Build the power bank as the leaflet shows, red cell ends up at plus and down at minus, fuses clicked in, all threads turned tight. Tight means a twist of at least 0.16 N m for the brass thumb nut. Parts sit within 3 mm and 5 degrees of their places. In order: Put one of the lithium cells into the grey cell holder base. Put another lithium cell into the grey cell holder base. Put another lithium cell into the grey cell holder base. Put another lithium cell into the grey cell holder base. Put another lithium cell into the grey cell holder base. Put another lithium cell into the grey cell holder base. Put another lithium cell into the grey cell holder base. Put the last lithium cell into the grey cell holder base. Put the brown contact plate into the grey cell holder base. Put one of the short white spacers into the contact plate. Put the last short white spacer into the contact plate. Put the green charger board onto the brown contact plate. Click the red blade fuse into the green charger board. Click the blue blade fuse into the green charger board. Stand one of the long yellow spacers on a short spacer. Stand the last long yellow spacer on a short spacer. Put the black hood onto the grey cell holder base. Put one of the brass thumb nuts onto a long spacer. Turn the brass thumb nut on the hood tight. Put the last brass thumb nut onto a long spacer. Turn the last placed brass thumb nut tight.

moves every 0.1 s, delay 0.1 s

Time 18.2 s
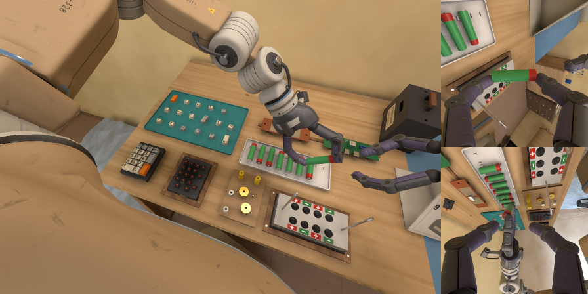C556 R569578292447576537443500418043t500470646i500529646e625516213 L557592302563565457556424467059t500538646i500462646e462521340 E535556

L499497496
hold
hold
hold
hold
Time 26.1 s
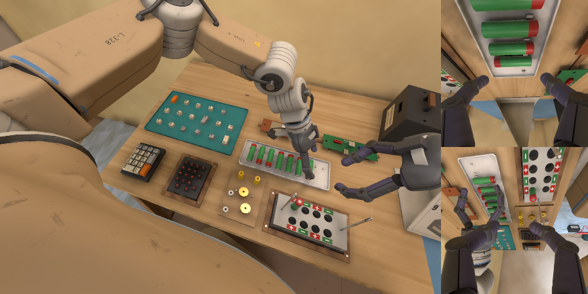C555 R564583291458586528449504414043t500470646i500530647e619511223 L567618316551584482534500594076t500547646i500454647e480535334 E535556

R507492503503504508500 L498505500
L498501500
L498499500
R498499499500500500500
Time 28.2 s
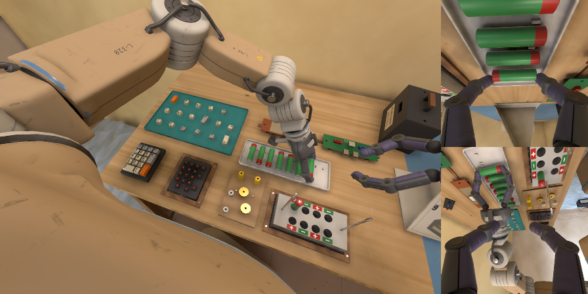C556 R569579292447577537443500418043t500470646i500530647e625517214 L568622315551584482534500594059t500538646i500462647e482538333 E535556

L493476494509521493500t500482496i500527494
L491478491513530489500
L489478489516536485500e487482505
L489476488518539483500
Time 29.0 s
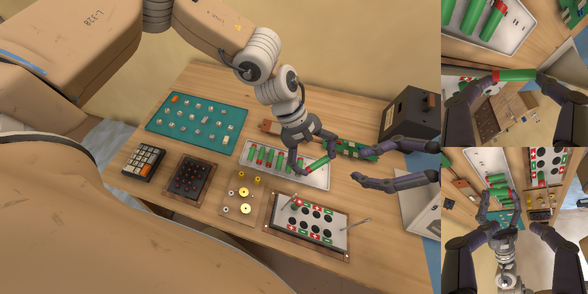C556 R569579292447577537443500418043t500470646i500530647e626517214 L562604307558575468581450531059t500538646i500462647e471524338 E535556

L490477488520533479500
L490479488518531479500
L493485491513522485500
L495490495509513490500e493502502
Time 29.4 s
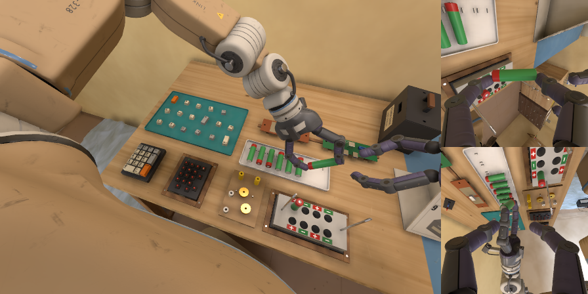C556 R569579292447577537443500418043t500470646i500530647e626517214 L558595302562567459563426476059t500538646i500462647e465519339 E535556

Re498498501 L498494498504506495500e496505502
hold
R499498499
hold
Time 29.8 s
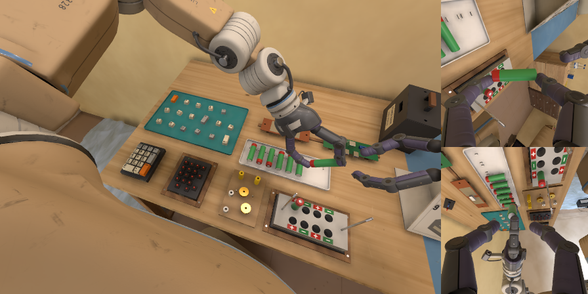C556 R569578292447577537443500418043t500470646i500530647e625516214 L557591301563564456553423463059t500538646i500462647e463519339 E535556

hold
hold
L499499499
L499499498
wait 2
Rt500501500i500498500
R498502501t500505500i500494500
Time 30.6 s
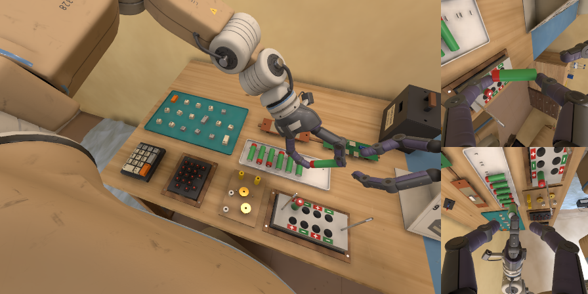C556 R569578292447577537443500418043t500470646i500530647e625516214 L557592301563564456553423464059t500538646i500462647e463519339 E535556

R496505503
R493510506500500501500t500505500i500494500
R491513507t500505500i500494500
R490514508t500505500i500494500
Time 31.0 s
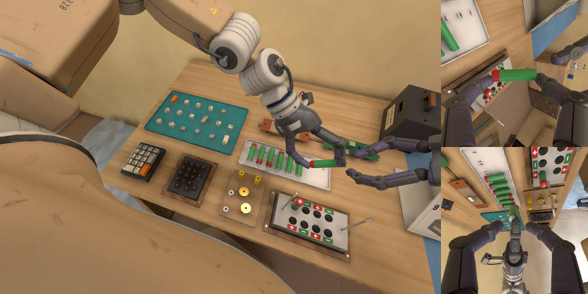C556 R567582294447576537443499418030t500476646i500523647e625517216 L557592301563564456553423464059t500538646i500462647e463519339 E535556

R489513507t500505500i500494500
R490511505t500505500i500494500
R493507502t500505500i500494500
R497503501t500505500i500494500
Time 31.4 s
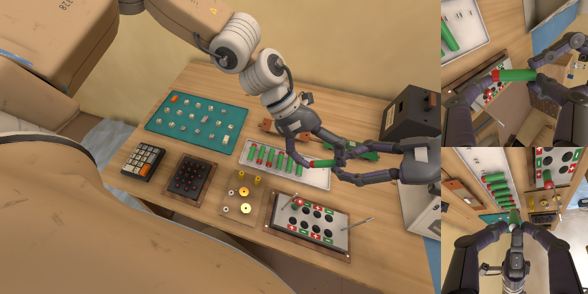C556 R564587297447576537443499418017t500483646i500516647e624520221 L557592301563564456553423464059t500538646i500462647e463519339 E535556

Rt500501500i500498500
R499499499t500506498i500490496
Rt500512495i500481491
Rt500517492i500475487
Ri500477488
Ri500476489
hold
R498499499
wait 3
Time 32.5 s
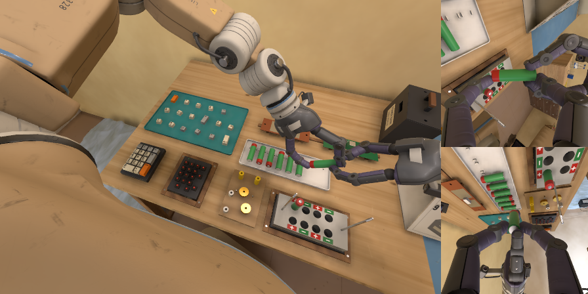C556 R563588297447576537443499418012t500485646i500513646e624521222 L557592301563564456553423463059t500537646i500462647e463519339 E535556

Lt500491499i500514498
L498497501t500501500i500501500
L494493503t500502500i500498500
R498499499500499499500 L490489506t500504500i500496500
R497501496499498495500 L490490506t500508500i500493500
R494505492497496489500 L492493505499498502500t500507500i500494500
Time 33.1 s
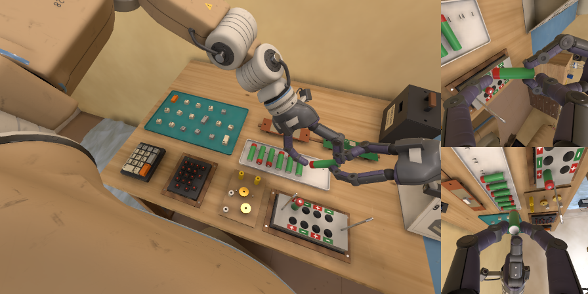C556 R563588297447576536443500418012t500485646i500514647e623521222 L555590302563564456553423464064t500540646i500459647e460517340 E535556

R489511485493491480500 L497502504494492507500i500497500
R486516480489487472500 L502511506489484512500
R484519477486485468500e444466550 L504519509484475517500
R484521476484484468500 L506523511480467522500
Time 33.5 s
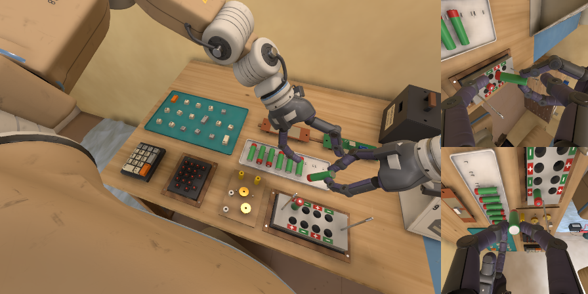C556 R560593292465591524454505411012t500485646i500514647e615513232 L554591305562567458563426476076t500546646i500454647e459518340 E535556

R488520480486487475500 L506526511478463523500
R492517487491491484500 L507526511479462522500
R496515492495495492500 L508526511479460521500
R499511496498498497500 L508526511480459520500e518515496
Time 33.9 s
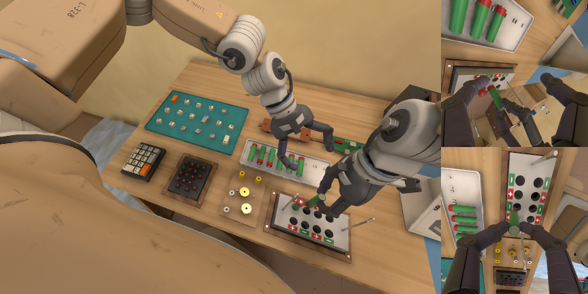C556 R556602283498600502473501404012t500485646i500514647e593506248 L557601310558574467581452534076t500547646i500454647e466524339 E535556

R500506498 L507526511481459518500
L507525511483460517500
L505522508486467513500
L504520505490476508500
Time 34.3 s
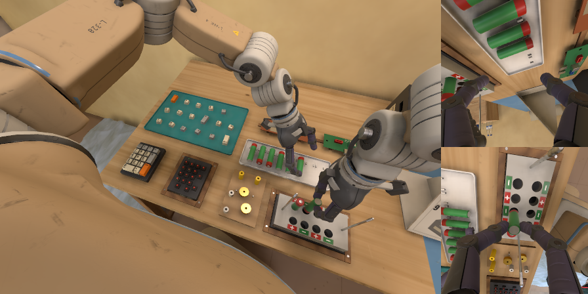C556 R556606282500600500475500403012t500485646i500514647e590508251 L560613316553582478553488584076t500547646i500454647e472531338 E535556

L502517503495487504500
L500514501
L499507499
hold
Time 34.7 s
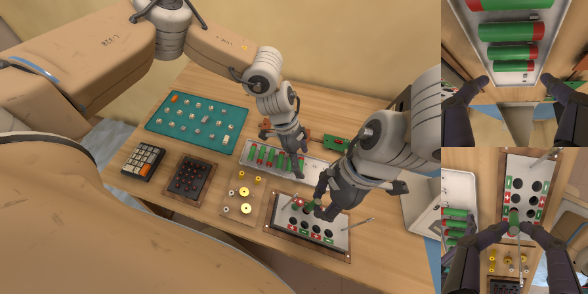C556 R556606282500600500475500403012t500485646i500514647e590507251 L561621318551584481534501594076t500547646i500454647e475537337 E535556

hold
L500498499
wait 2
L500498499
L501498499
hold
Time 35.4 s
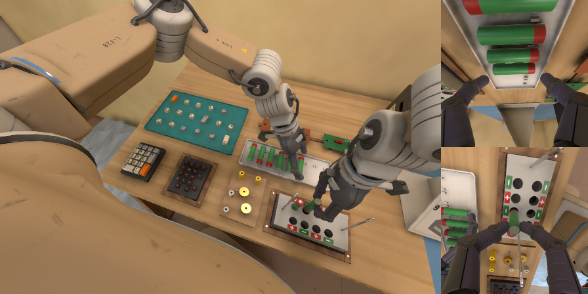C556 R556606282500600500475500403012t500485646i500514647e590507251 L561622318551584481534500594076t500547646i500454647e475538337 E535556

hold
hold
R500501499t500513495i500480491 L499503499t500495500i500505500
R500504500499501500500t500510496i500484493 L499508499
R500507500t500509497i500486495 L499508499t500495500i500505500
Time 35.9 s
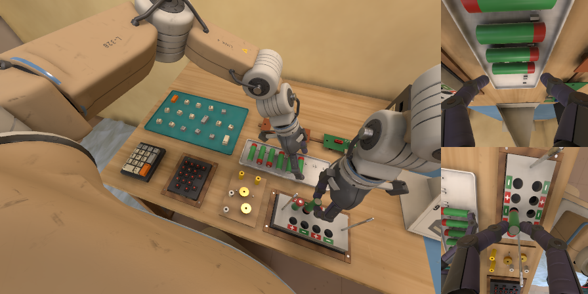C556 R556606283500600500475500403012t500485646i500514647e590508251 L561622318551584481534500594074t500546646i500455647e476538337 E535556

R500509499499500500500t500508497i500488495 L499505499t500495500i500505500
R500510499t500507497i500489496 Lt500495500i500505500
R500511499t500506498i500490497 L499502498t500495500i500505500
R500509499i500491497 Lt500499500i500500499
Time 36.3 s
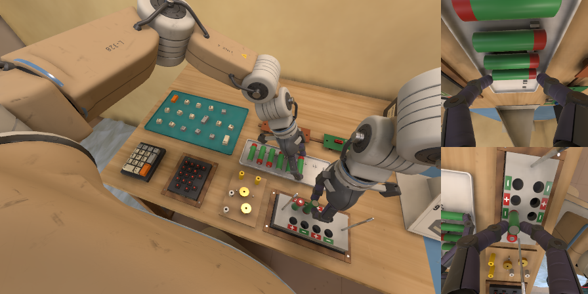C556 R556610283500600498474498403013t500484646i500514647e590511252 L561624318552584482534499594063t500541646i500461647e476540337 E535556

R500505499t500506498 Lt500497500i500505499
R500502498i500492497 Lt500495500i500507499
hold
Rt500505498 Lt500494500
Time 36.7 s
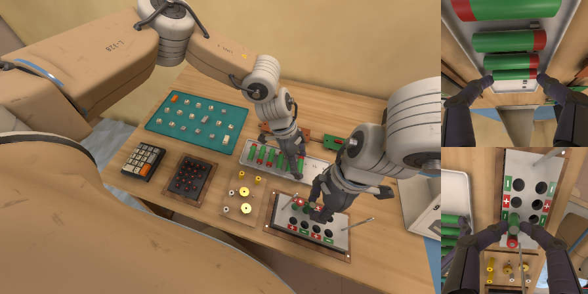C556 R556613283500600498474498403013t500484646i500514647e590513253 L561624318552584482534499594062t500541646i500462646e476540337 E535556

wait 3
R500499499
hold
hold
R500498499t500503499i500496499 Lt500489499i500512499
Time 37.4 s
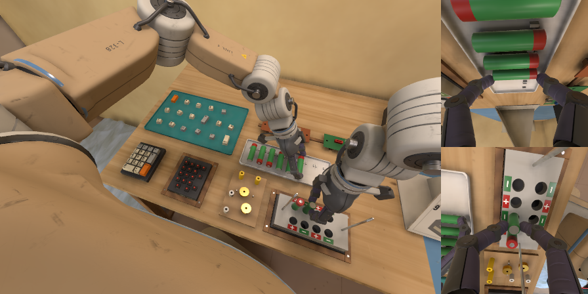C556 R556613283500600498474499403013t500484646i500514647e590513253 L561624318552584483534499594061t500540646i500463646e476540337 E535556

R500497499t500501500i500500501 L499500497t500483497i500521496
R500491499t500498500i500502500 L499494497t500480497i500525495
R501482499501500501500t500496500i500504500 L499485498t500480496i500526494
R503468500503502504500t500489500i500511499 L499478497501504499500
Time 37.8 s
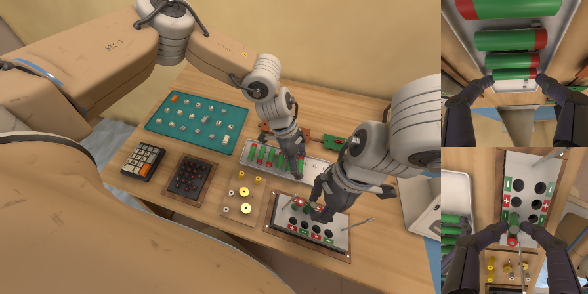C556 R556611283500600499474499403017t500482646i500516648e590512253 L561623317552584482534500594058t500538646i500463646e476539337 E535556

R506457502505505508500t500488500i500514499 L498477495504509497500t500482497e497482501
R514453507510510517500 L498477492508520493500t500487497i500518495
R522457511514514526500i500505500 L498479489513529489500t500489498i500512497
R522467510513514525500i500502500e554512447 L498483489513528489500t500503504i500493506
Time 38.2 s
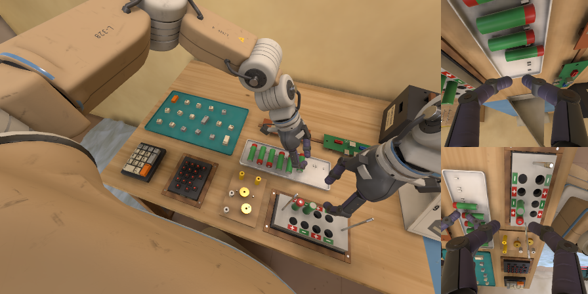C556 R560594286483598511464504407042t500470646i500529647e602505242 L561614315553582478552489585007t500516642i500492640e474533337 E535556

R512483505507507514500e525508472 L499491493507515494500t500505505i500492507
Lt500503504i500494506
Lt500497501i500501502
L498499500t500495500i500504500
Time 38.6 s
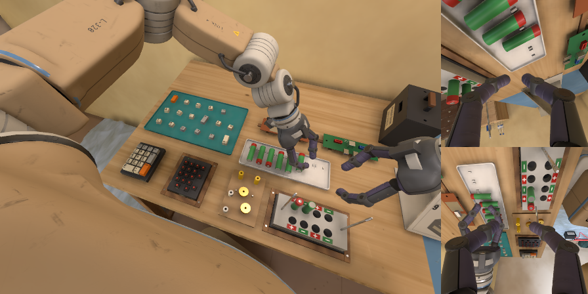C556 R564587289467592522455505411043t500470646i500530647e615508228 L560611313555580475566477571015t500518646i500486647e471530338 E535556

Lt500494500i500505500
Lt500495500i500505500
Lt500495500i500505500
Lt500495500i500505500
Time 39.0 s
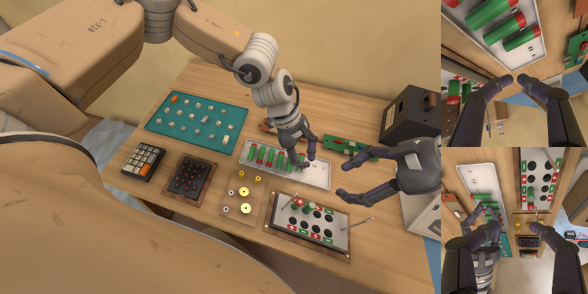C556 R564588288467592522455505411043t500470646i500530647e615508228 L560611313555580475566477572003t500511646i500492647e471530338 E535556

R500497500501501501500 L498500500500498502500t500509500i500489500
R502492501502502504500 L497502502500494507500t500522500i500476500
R506487503504504509500 L495505506499488514500t500533500i500465500
R510482505506507515500 L491509510499479524500t500527500i500470500
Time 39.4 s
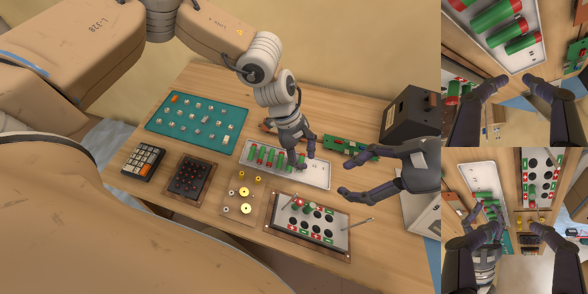C556 R564586289464590524453504412043t500470646i500530647e617508226 L559612314551583478563482576029t500525647i500479647e473529338 E535556

R512482506507508518500 L490512512501474529500t500516499
R510486505506507515500 L491512510503477525500
R506491503504504509500 L493511506503483517500
R501494502502502504500 L494511503502491509500
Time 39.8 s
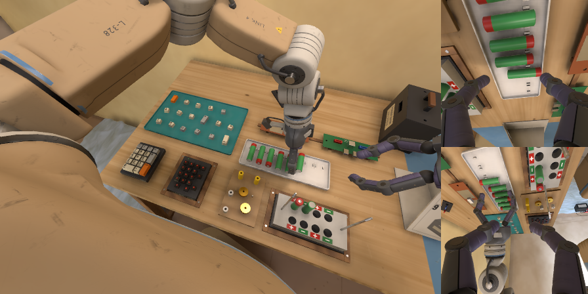C555 R568579292448578536444500417043t500470646i500530647e624515216 L555618320524597491539499592075t500546646i500455647e486526330 E535556

L496509501501497503500
L498505500
hold
hold
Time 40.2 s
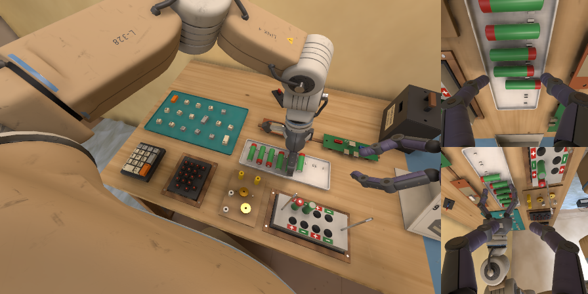C556 R569579292447577537443500418043t500470646i500530647e625516214 L554621320520598493534500594076t500547646i500454647e490528327 E535556

hold
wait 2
R497499500 L497499500
R496499501
hold
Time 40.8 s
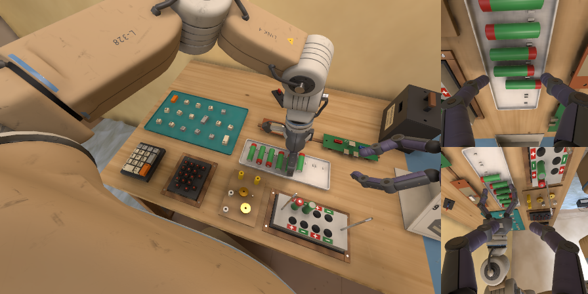C556 R569579292447577537443500418043t500470646i500530647e625516214 L554622320520598493534500594076t500547646i500454647e490528327 E535556

R498498500
hold
L499499500t500496500i500503499
L499502500t500495500i500504499
L498507500t500495500i500505500
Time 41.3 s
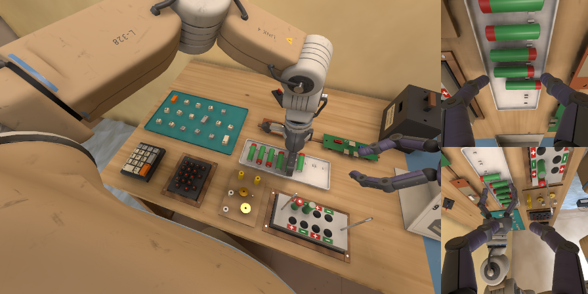C556 R568579293447577537443500418043t500470646i500530647e625516214 L554622320520598493534500594074t500546646i500455647e490528327 E535556

L498507500t500495500i500505500
L498505500t500495500i500505500
L498502500500499500500t500495500i500505500
L498501499t500499500i500502500
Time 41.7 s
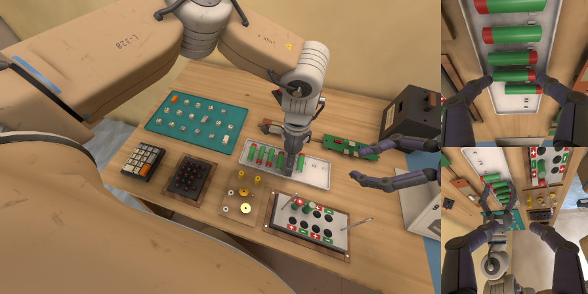C556 R568579293447577537443500418043t500470646i500530647e625516214 L554624320520598493534500594063t500539646i500460646e490530327 E535556

L499500499t500496500i500507500
hold
Lt500495499i500508499
hold
